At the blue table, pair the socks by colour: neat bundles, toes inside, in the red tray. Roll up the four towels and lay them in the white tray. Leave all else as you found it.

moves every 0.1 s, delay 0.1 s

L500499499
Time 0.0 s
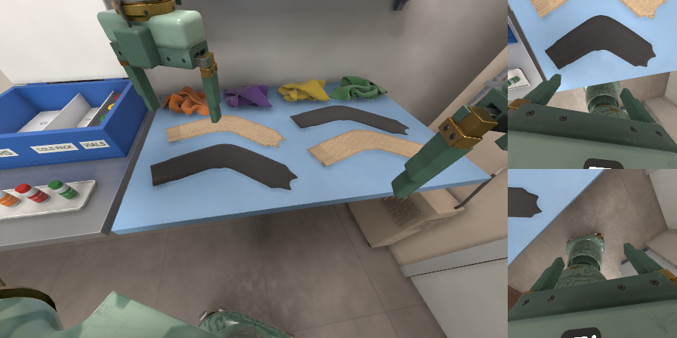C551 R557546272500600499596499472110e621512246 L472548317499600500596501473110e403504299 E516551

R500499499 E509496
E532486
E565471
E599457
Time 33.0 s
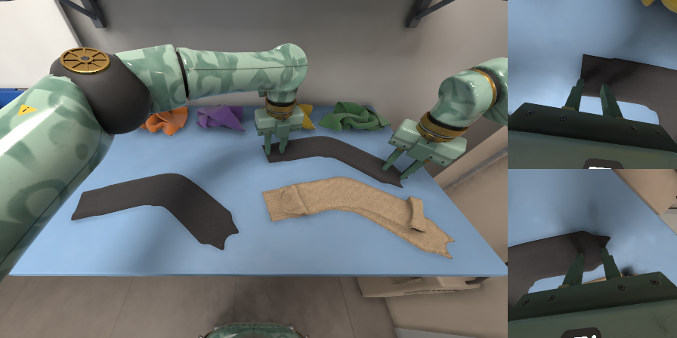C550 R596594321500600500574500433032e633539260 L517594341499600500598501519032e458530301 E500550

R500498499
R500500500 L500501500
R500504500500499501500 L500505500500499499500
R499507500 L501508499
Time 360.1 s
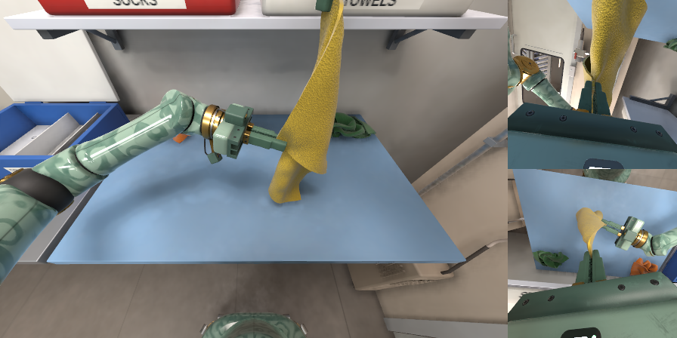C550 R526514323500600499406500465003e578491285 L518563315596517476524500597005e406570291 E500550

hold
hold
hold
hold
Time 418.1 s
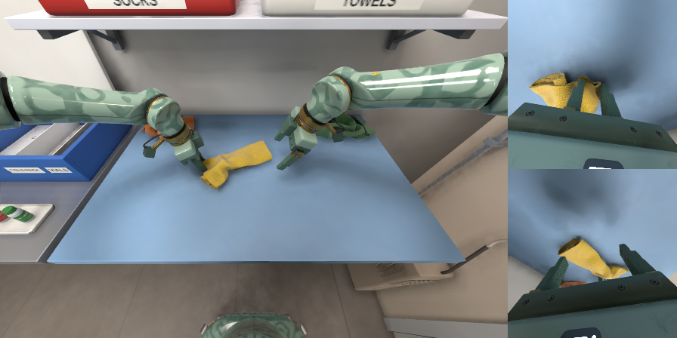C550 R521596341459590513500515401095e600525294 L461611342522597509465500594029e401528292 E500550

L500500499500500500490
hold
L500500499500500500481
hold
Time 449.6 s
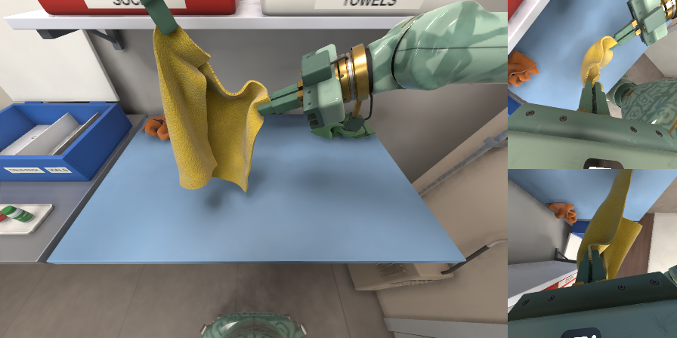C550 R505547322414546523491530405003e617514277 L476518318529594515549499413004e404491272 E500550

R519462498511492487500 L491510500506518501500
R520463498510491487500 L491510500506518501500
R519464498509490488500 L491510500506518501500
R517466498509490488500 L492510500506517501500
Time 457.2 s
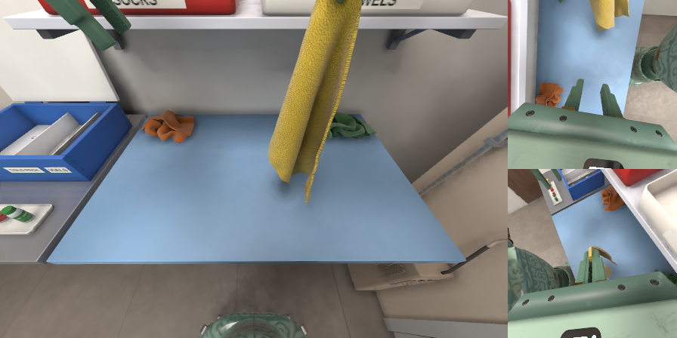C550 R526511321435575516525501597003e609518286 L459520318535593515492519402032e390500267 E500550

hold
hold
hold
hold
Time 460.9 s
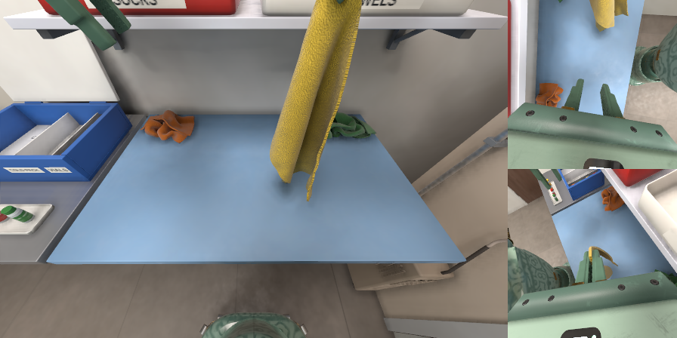C550 R526511321435575516525501597003e609518286 L459520318535593515492519402032e390500267 E500550

hold
hold
hold
hold
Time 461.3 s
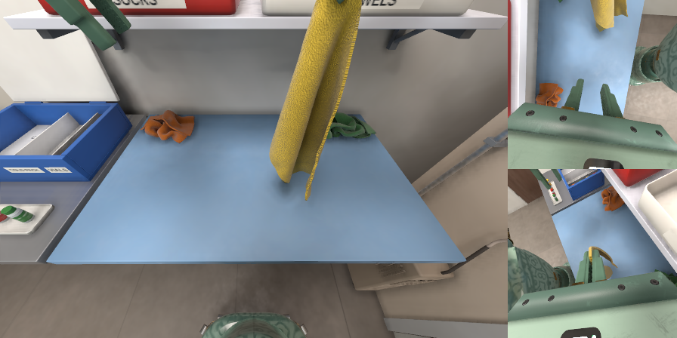C550 R526511321435575516525501597003e609518286 L459520318535593515492519402032e390500267 E500550

hold
hold
hold
hold
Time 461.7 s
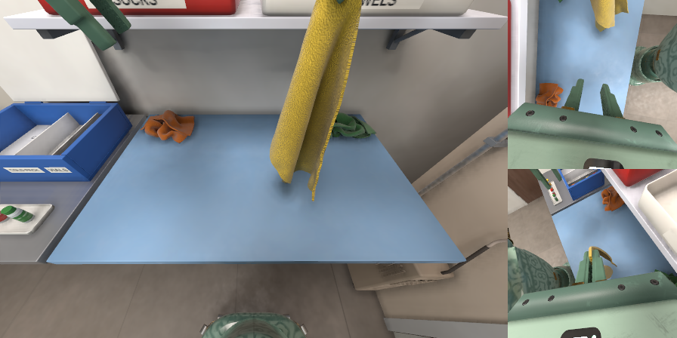C550 R526511321435575516525501597003e609518286 L459520318535593515492519402032e390500267 E500550

hold
hold
hold
hold
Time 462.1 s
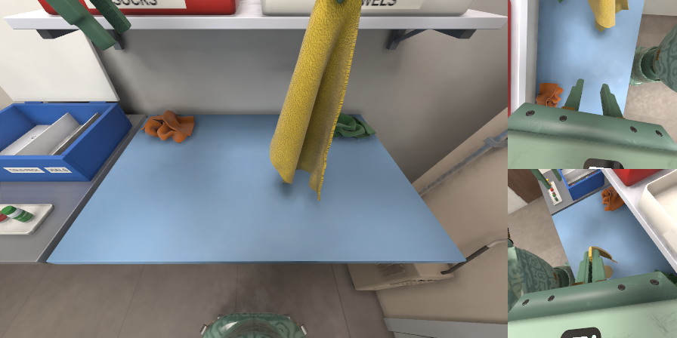C550 R526511321436575516525501597003e609518286 L459520318535593515492519402032e390500267 E500550

hold
R501499499505494498500
R501499499510487496500
R500500499514483495500
R500500499515481494500
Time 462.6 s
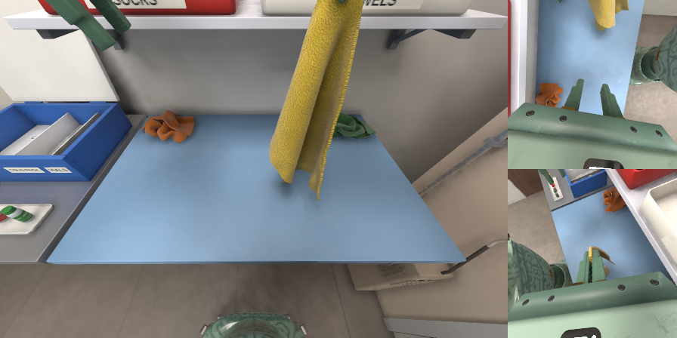C550 R526511320436575516516493598003e608518287 L459520318535593515492519402032e390500267 E500550

R501500499517478493500
R501499500518476492500
R500499500519474492500
R500499499520473492500
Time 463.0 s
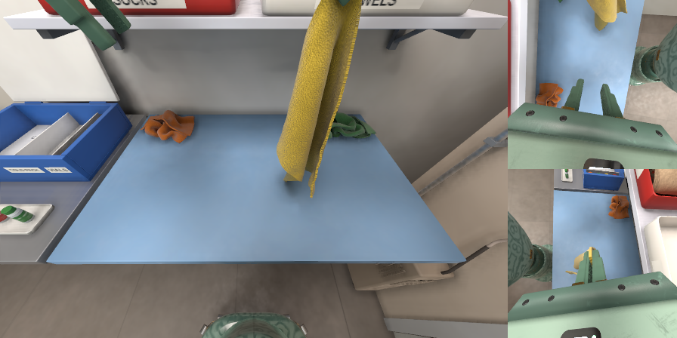C550 R526511321439578514484470594003e605519290 L459520318535593515492519402032e390500267 E500550

R501500499520472492500
R501500499520471492500
R501500499519471493500
R501500500518472493500
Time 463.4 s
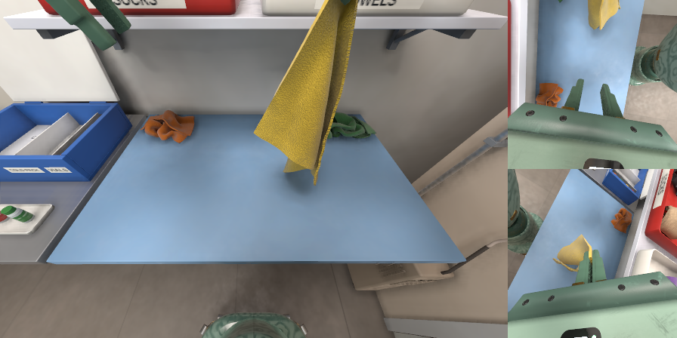C550 R527511320442580513449452571003e601521293 L459520318535593515492519402032e390500267 E500550

R501500500518472493500
R500499499517473493500e493499503
R500499499515475494500e497496500
R501499499514478495500e500493498
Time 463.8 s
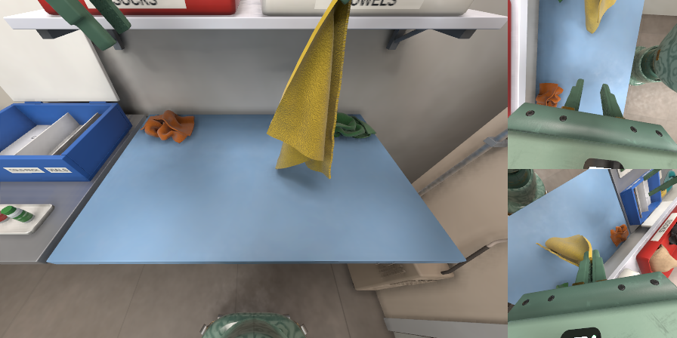C550 R527511321445583511422444529003e597522295 L459520318535593515492519402032e390500267 E500550

R501499499512481496500e502494497
R501499499510484497500
R500500499506490498500
R500500499
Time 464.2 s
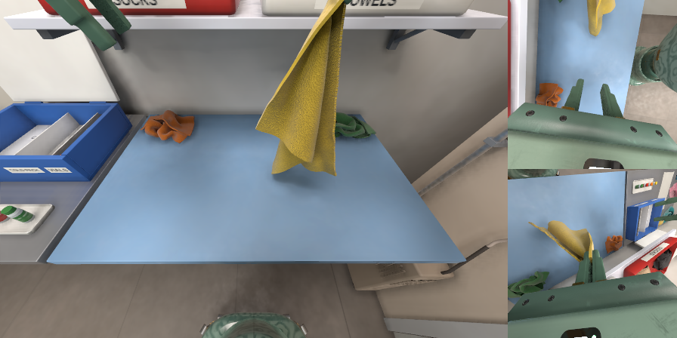C550 R527511321448585510415448493003e597520294 L459520318535593515492519402032e390500267 E500550

hold
hold
hold
L501500499499500499500
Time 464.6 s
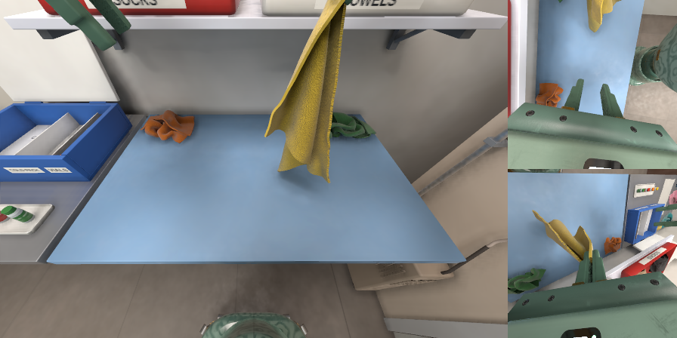C550 R527511321448585510415449487003e596520295 L459520318535593515492519402032e390500267 E500550

L504501497498501497500
L509502495497503495500e498503501
L513503492496504493500e498504501
L516503490495505490500e497506502
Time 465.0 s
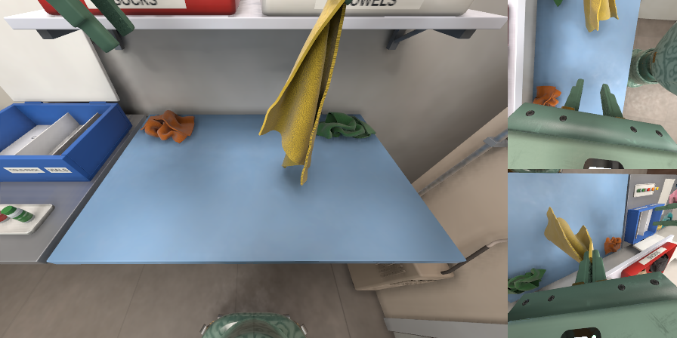C550 R527511321448585510415449487003e597520295 L461521317539591512491517402032e390501268 E500550

L519503487493505487500e496508503
L522501485491505485500e495511504
L524499482489505483500e495514506
L526495481487505480500e494515505
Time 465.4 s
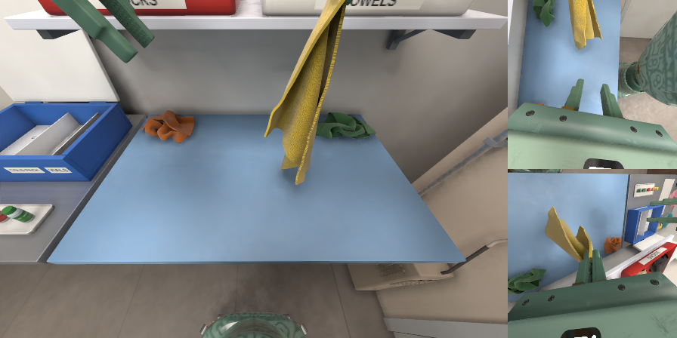C550 R527511321448585510415449487003e597520295 L468522313552586502487510401032e389504269 E500550

R500499500 L527490480485504477500e494515505
L526485480482502476500e493516504
L524480481480501474500e493519505
L521475485477499473500e492521504
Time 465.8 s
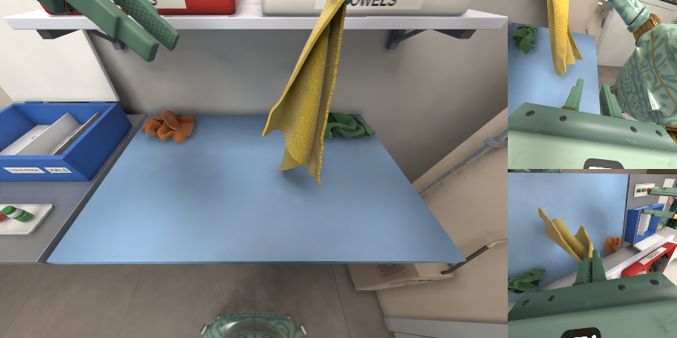C550 R527511321448585510415449487003e596520295 L480519305577562481482493402032e386510271 E500550

L516470491474497472500e493521504
L512466497472495473500e492521502
L507465505469492473500e492522501
L501467513466491475500e491523499
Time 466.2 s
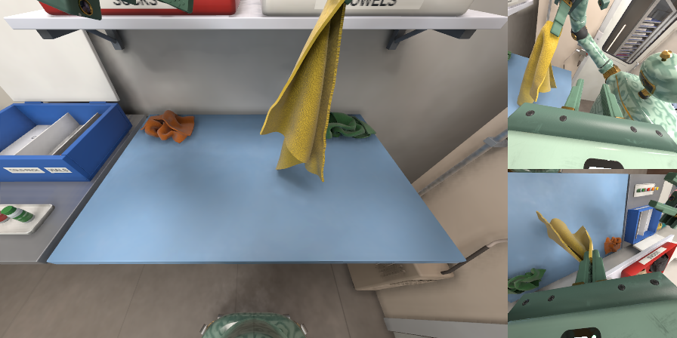C550 R527511321448585510415449487003e596520295 L488507301594519470478466409032e383518273 E500550

L496472523463490477500e491522498
L492479531461489479500
L488489538459488481500
L486500542457488484500
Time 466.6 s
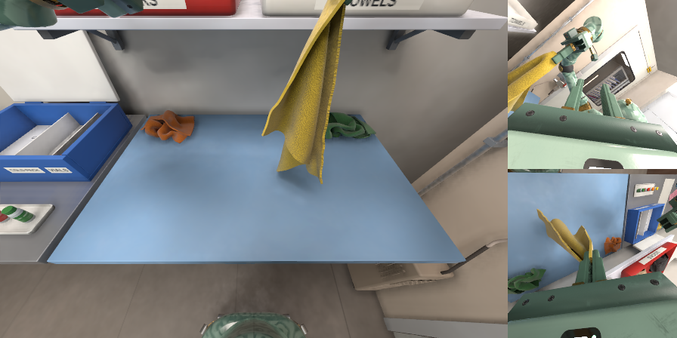C550 R527511321448585510415449487003e596520295 L487496308596480483474436428032e380526272 E500550

L485511543456489487500
L485523542455491490500
L486534538455493492500
L489543531456494494500
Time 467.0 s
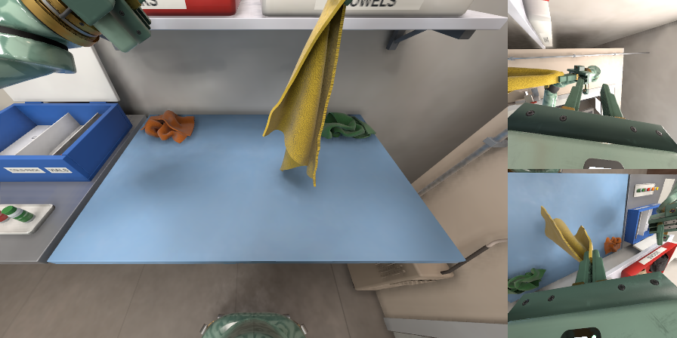C550 R527511321448585510415449487003e596520295 L481500327589460524464409480032e377535270 E500550

L491550524457496496500
L494553515458498498500
L496553506461499499500
L498552498463501500500
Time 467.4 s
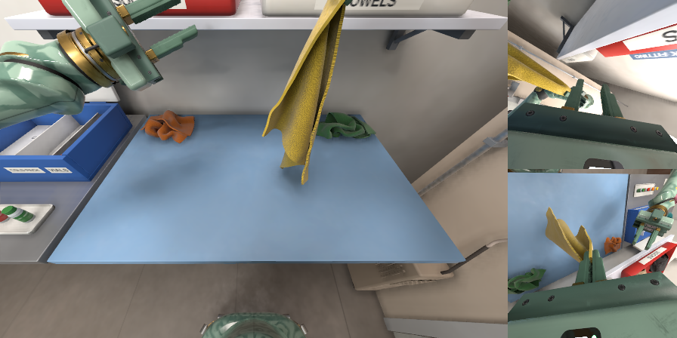C550 R527511321448585510415449487003e596520295 L477517337584475547458414529032e375542267 E500550

L500549492466503501500e494506491
L501545486469504501500e496507492
L502540482472504501500e497507493
L503533480475504500500
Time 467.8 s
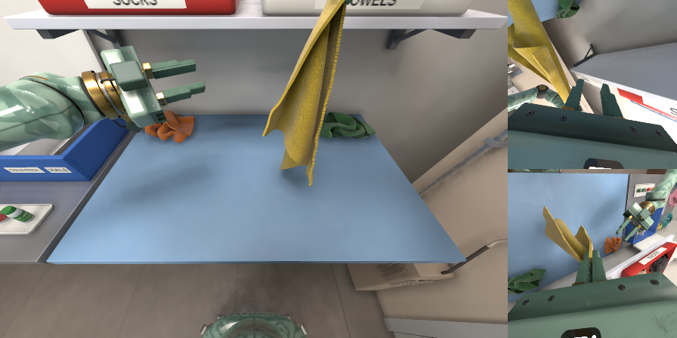C550 R527511321448585510415449487003e596520295 L477541335586505551460444573032e373546263 E500550

L503527480479504500500
L503521482483504501500
L502517485486504501500
L501512488490503500500
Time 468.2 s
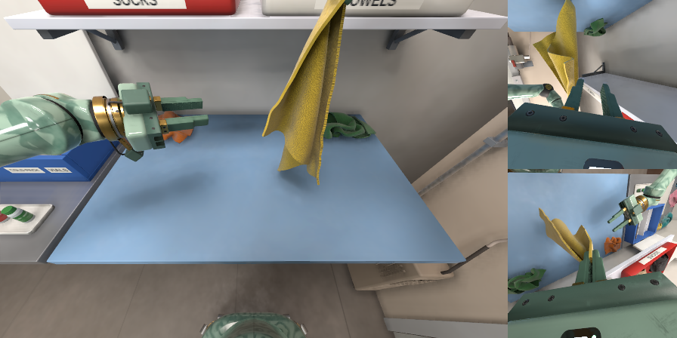C550 R527511321448585510415449487003e596520295 L478553327588520542464470588032e371547260 E500550

L501507491494502500500
L501502495497501500500
hold
hold
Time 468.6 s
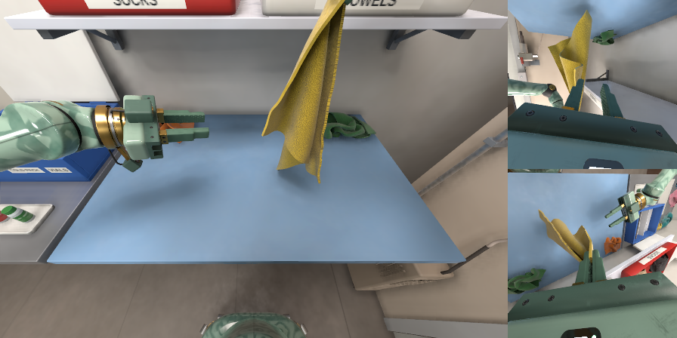C550 R527511321448585510415449487003e596520295 L478557323590524537467480592032e371548260 E500550

hold
hold
hold
hold
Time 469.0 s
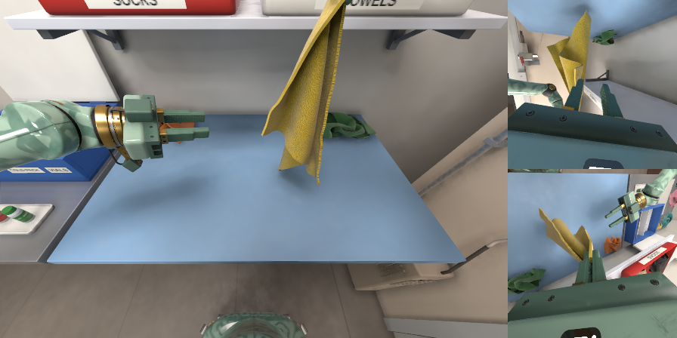C550 R527511321448585510415449487003e596520295 L478557323590524537467480592032e371548260 E500550

hold
hold
L500500499
hold
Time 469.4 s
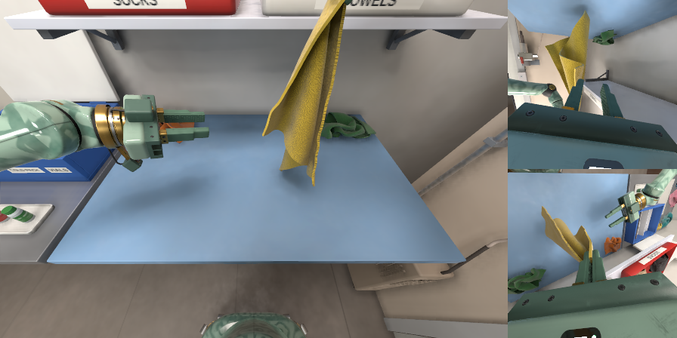C550 R527511321448585510415449487003e596520295 L478557323590524537467480592032e371548260 E500550

hold
hold
hold
hold
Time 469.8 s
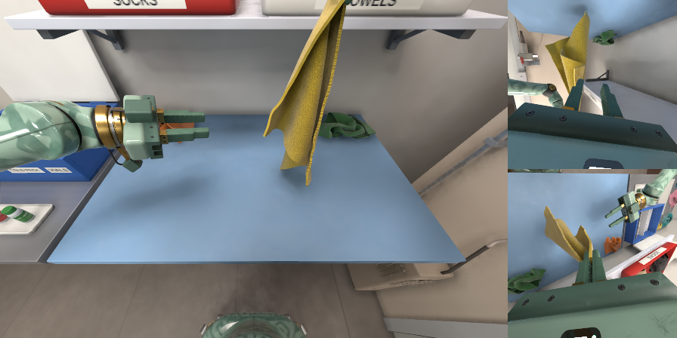C550 R527511321448585510415449487003e596520295 L478557323590524537467480592032e371548260 E500550

hold
hold
hold
hold
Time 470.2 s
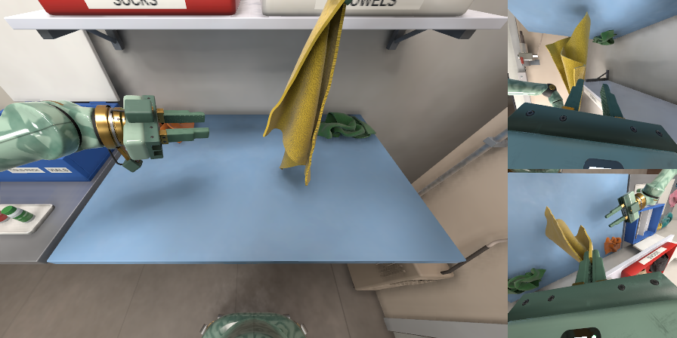C550 R527511321448585510415449487003e596520295 L478557323590524537467480592032e371548259 E500550

hold
hold
hold
hold
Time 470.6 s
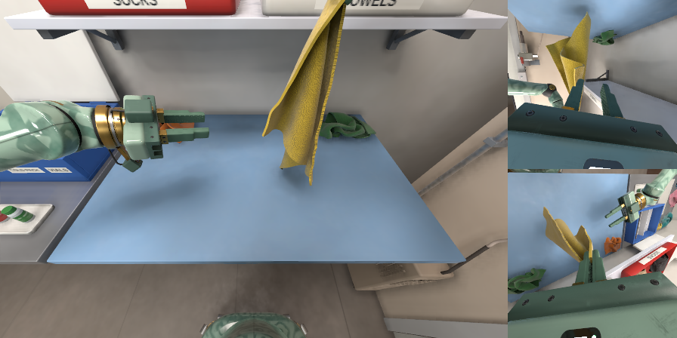C550 R527511321448585510415449487003e596520295 L478557323590524537467480592032e371548259 E500550

hold
hold
hold
hold
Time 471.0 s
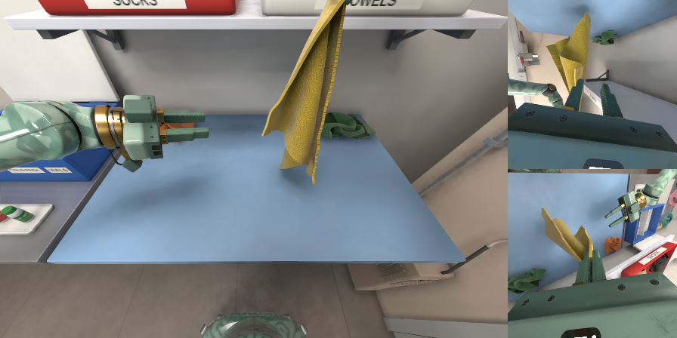C550 R527511321448585510415449487003e596520295 L478557323590524537467480592032e371548259 E500550

hold
hold
hold
hold
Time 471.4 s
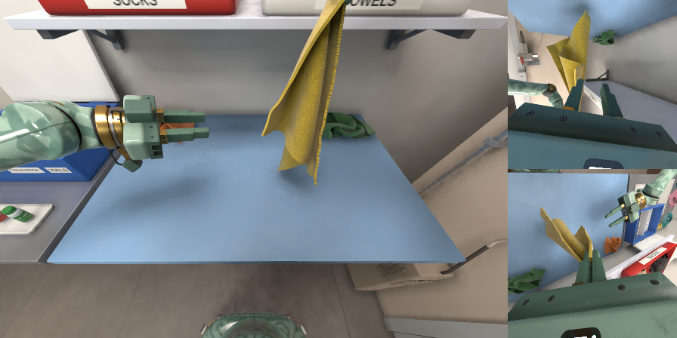C550 R527511321448585510415449487003e596520295 L478557323590524537467480592032e371548259 E500550

hold
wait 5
Le501492501
Le500485501
Le501483501
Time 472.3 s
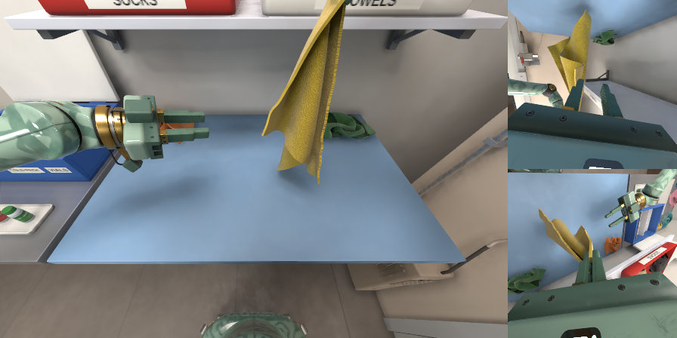C550 R527511321448585510415449487003e596520295 L478557323590524537467480592032e371547260 E500550

L500500500e501485501
Le501485501
L500500499500500501500e501486501
Le502486501
